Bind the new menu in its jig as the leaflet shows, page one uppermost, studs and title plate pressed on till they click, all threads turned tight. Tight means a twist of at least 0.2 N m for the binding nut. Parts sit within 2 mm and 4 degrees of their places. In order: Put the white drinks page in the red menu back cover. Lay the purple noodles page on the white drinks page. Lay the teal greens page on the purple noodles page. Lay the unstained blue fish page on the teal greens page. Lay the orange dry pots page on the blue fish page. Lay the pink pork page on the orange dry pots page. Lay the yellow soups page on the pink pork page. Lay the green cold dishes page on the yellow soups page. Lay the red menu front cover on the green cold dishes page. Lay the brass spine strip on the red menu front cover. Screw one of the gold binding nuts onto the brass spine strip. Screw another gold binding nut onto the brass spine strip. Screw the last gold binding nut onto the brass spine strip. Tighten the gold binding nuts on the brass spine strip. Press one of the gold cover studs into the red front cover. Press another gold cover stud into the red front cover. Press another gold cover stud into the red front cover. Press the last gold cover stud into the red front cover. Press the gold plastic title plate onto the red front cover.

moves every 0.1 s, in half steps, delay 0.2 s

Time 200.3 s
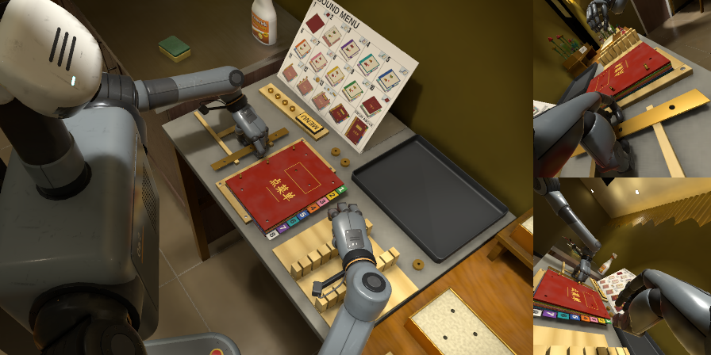C553 R539727386495577564494436577012t517533623i525561625m506561624r486561621e502690264 L489764473503600497426504567020t517479607i526428609m506456575r487460566e407688442

Lt500495500i500505500
hold
Li500505500
Li500505500
Lt500499500i500505500
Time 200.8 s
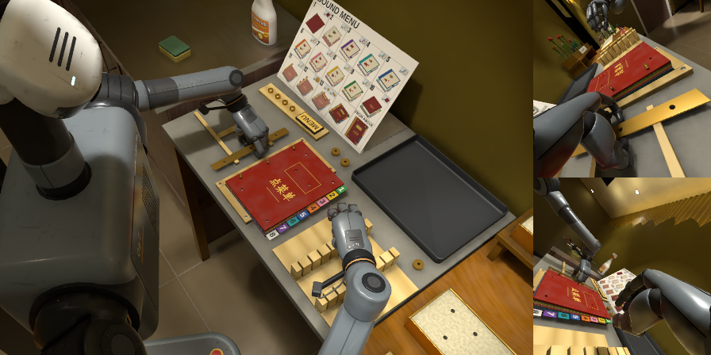C553 R539727386495577564494436577012t517533623i525561625m506561624r486561621e502690264 L489764473503600498426504567014t517475608i526433609m506456575r487460566e407688442

Lt500498500
Lt499500500i500501500
Lt500496498i499505497m500500499r500500499
Lt501490496i499510494m500500497r500500497
Lt502486494i499514492
Lt502487495i499512494m500500497r500500497
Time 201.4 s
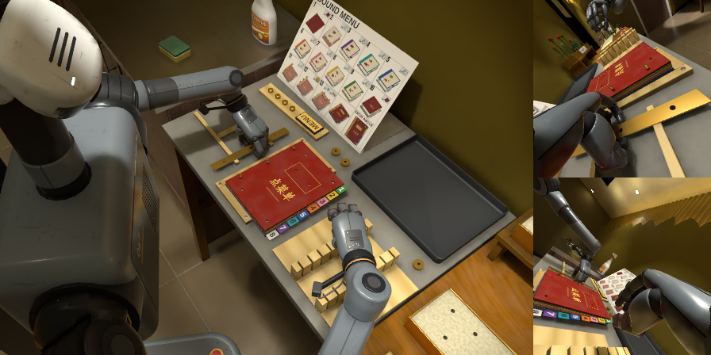C553 R539727386495577564494436577012t517533623i525561625m506561624r486561621e502690264 L489764473503600498426504567010t517473607i525437609m506456575r487460566e407688442

Lt503486495i499513494m500500497r500500497
Lt503487496m500500497r500500497
Lt503489496i499512495m500500497r500500497
L500496500t503490496i499510495m500500497r500500497
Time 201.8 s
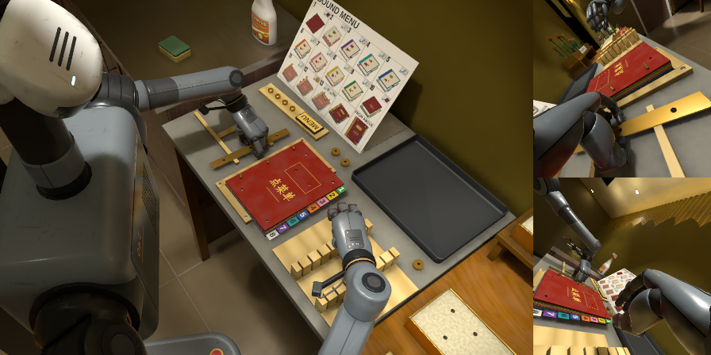C553 R539727386495577564494436577012t517533623i525561625m506561624r486561621e502690264 L489764473503600498426504567008t516471607i525438608m506456571r487459562e407688442

L499482499t503492497i499509496m500500497
L501464496t503493497i499508496m500500497r500499498
L513446479t503494498m500500497
L528438457t502495498i499507497m500499498r500499499
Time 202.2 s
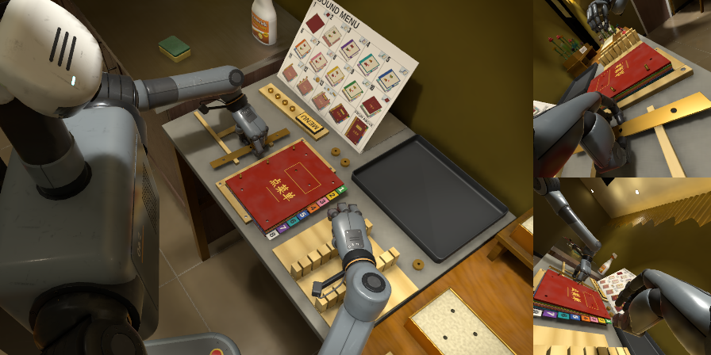C553 R539727386495577564494436577012t517533623i525561625m506561624r486561621e502690264 L489763473503600498426504567008t516472607i525438609m506456567r487459559e406688442

L543448436r500499499
L552468425i499506497r500499499
L545490435t501496498m500500499
L531504454
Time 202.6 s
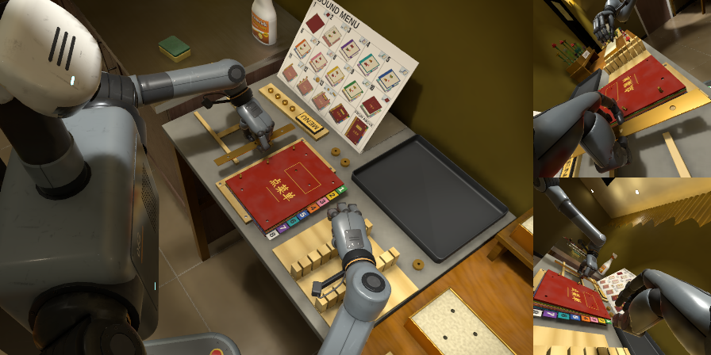C553 R538727386495577564494436577012t517533623i525561625m506561624r486561621e502690264 L495751464503600498426504567009t517472608i525438609m506455564r487458557e403685442

L515504476
hold
L499500499
hold
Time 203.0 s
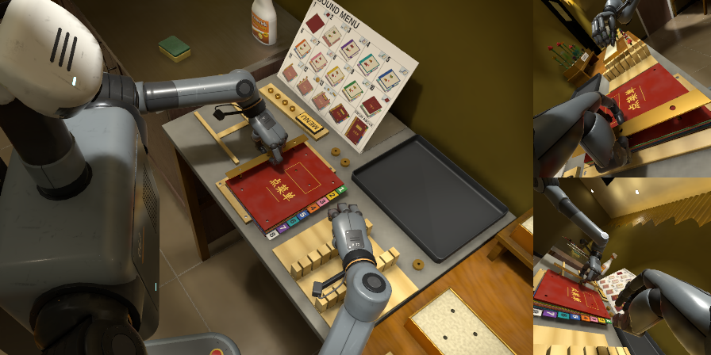C553 R539727386495577564494436577012t517533623i525561625m506561624r486561621e502690264 L502751454503600498426504567009t517472608i525438609m506455563r486457556e405687442

hold
hold
L499506501501500499500
L499514501503500497500
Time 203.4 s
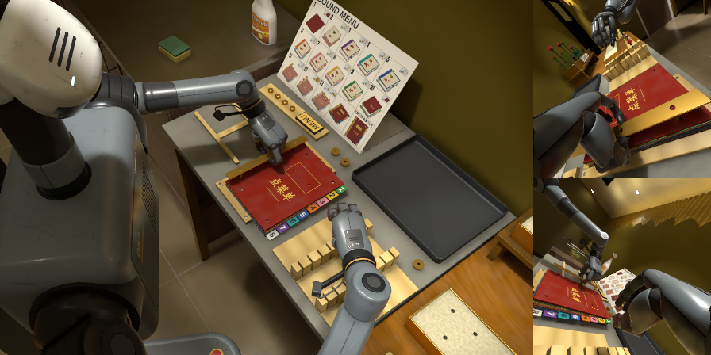C553 R539727386495577564494436577012t517533623i525561625m506561624r486561621e502690264 L502751454503600498426504567009t517472608i525438609m506455563r486457556e405687441

L499516501
L499512501501498499500
L500506500
L499504499
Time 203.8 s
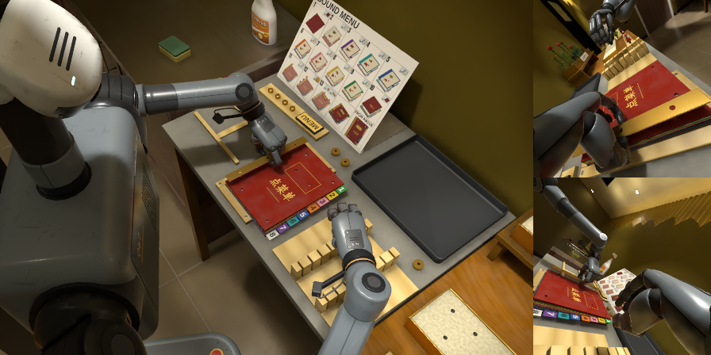C553 R538727386495577564494436577012t517533623i525561625m506561624r486561621e502690264 L502753454504600499426504567009t517472608i525438609m506455563r486457556e405688441

L500502500
hold
L500500500
L500502500
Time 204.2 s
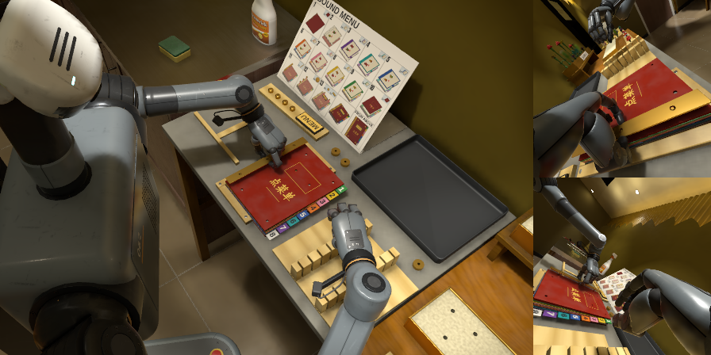C553 R539727386495577564494436577012t517533623i525561625m506561624r486561621e502690264 L502755454505600499425504566009t517472608i525438609m506455563r486457556e404688440

L499508499
L499512499
L500510500
hold
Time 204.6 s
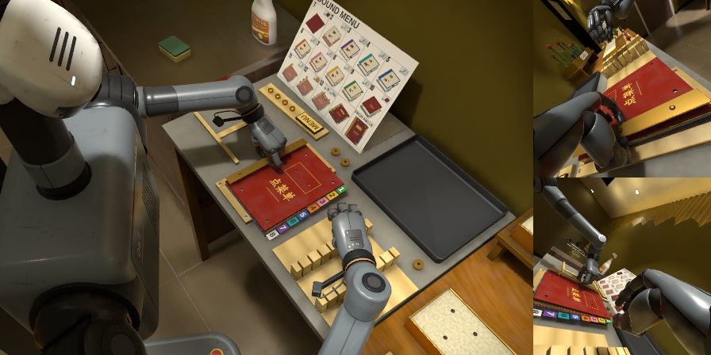C553 R539727386495577564494436577012t517533623i525561625m506561624r486561621e502690264 L502756454505600499425504566009t517472608i525438609m506455563r486457556e405689440

Lt501495498i499507496
Lt502494498i500508496
hold
Lt501493498i499509496
hold
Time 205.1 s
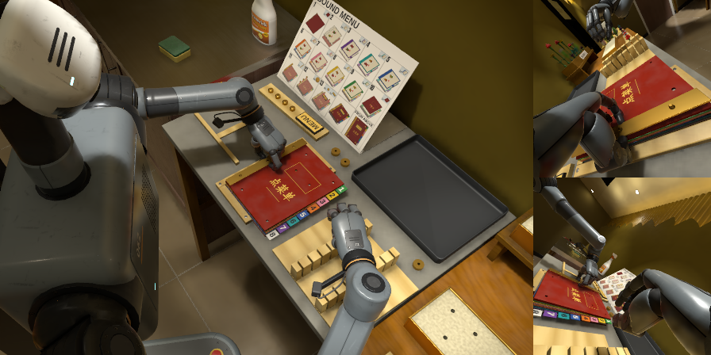C553 R538727386495577564494436577012t517533623i525561625m506561624r486561621e502690264 L502757454505600499425504566009t517472607i525438609m506455563r486457556e405689440

hold
R503496483 Lt501497499i500505498
R504492462 L501502499499502499500t501500500i500501500
R506488436 Lt500501500i500499500
R509486419501500501500 L500504497500500500500t500502500i500499500
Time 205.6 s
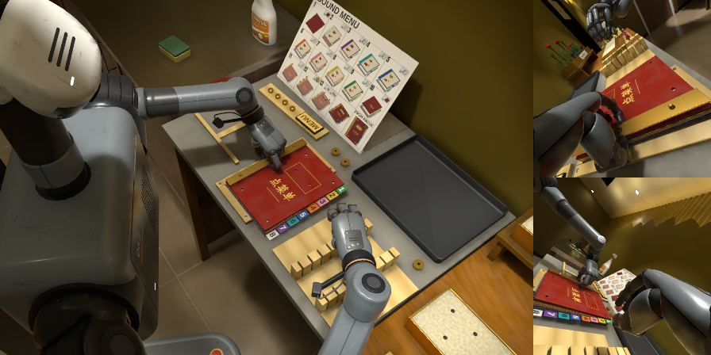C553 R539727385495577564494436577012t517533623i525561625m506561624r486561621e502690263 L502757454505600499425504566009t517471607i525437609m506455563r486457556e405689440

R509484411 L499504499t500503501i500498500
R508484415 L499500499t500504501i500497500
R506486433 L500482500t500510502i501489500m500501504r500501504
R504492456 L500460500t500512502m500502507r500502506
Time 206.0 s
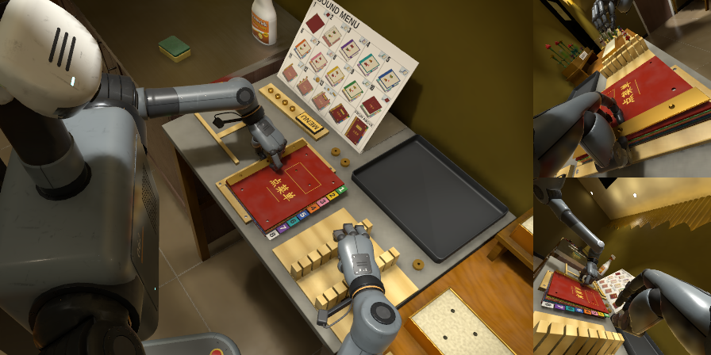C553 R540724368495577564494436576012t517533623i525561625m506561624r486561621e498687250 L502757454505600499426504567011t517473606i526436609m506455563r486457556e405689440

R501496479 L508434494t500506500i501494500m500501509r500502507
L517416486t500500499r500501505
L532414473m500499504r500500504
L546422461m500499503
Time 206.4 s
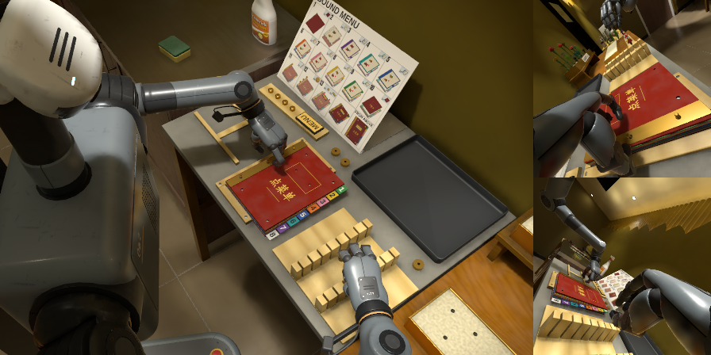C553 R541722358495577564494436576012t517533623i525561625m506561624r486561621e495684243 L502751454505600499426504567025t517483608i526426609m506457568r487459561e404687441

L565450446501502501500
L577478436m500500501r500500501
L583494433
L584498431499502501500
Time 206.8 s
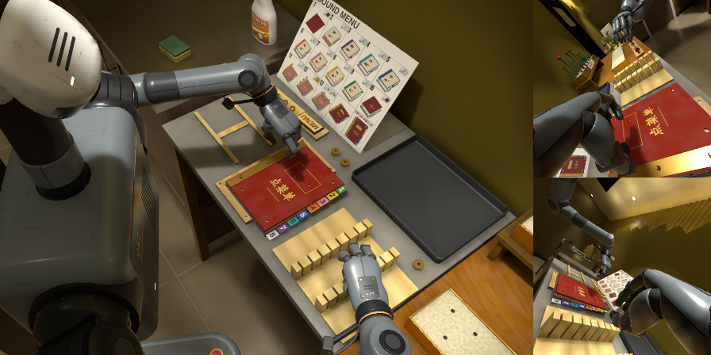C553 R541722358495577564494436576012t517533623i525561625m506561624r486561621e495684243 L512733445504600500426503567025t517482607i526426609m506456575r487460566e408685446

L583500430
L583500430501502501500
L583500430
L584500429500502500500
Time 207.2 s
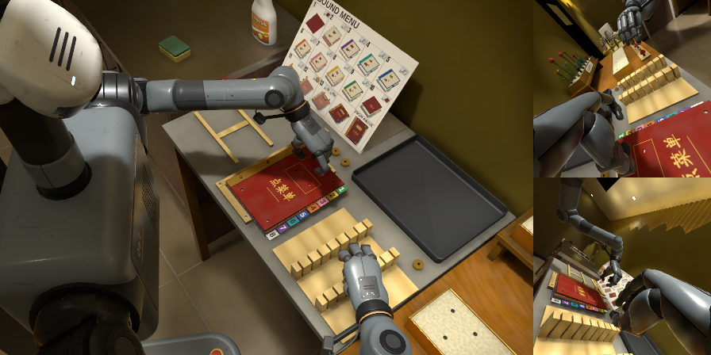C553 R541722358495577564494436576012t517533623i525561625m506561624r486561621e495684243 L530732431503600500427502568024t517482607i526426609m506456575r487460567e425689448

L583500430500502500500
L583500430
L583502430501502499500
L583506430500502500500
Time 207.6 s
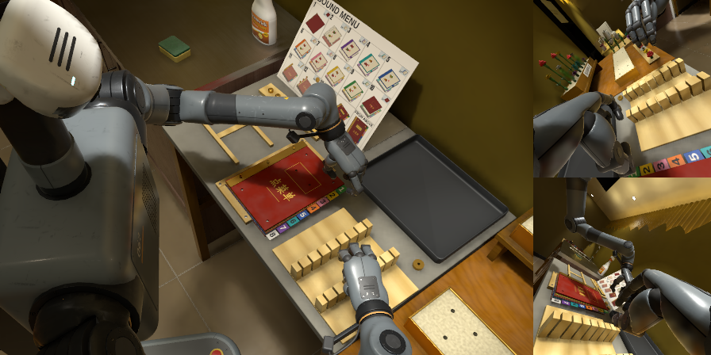C553 R541722358495577564494436576012t517533623i525561625m506561624r486561621e495684243 L549732416501600501428501569024t517482607i526426609m506456575r487460567e445692445

L581514429500502500500
L580524430500502500500
L580532433
R500500500 L579538434500502500500
